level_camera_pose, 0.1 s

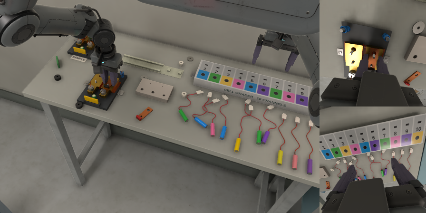R 374 634 718, 0 100 0, 94 0 -33, 94. L -165 776 766, 0 100 0, 94 0 -34, 25. Base. Camera 819, 2 77 64, 100 -2 0
R593658430500600500594500467094 L459694441500600500594500466025 B500500500

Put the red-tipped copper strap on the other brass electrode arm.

L459691441
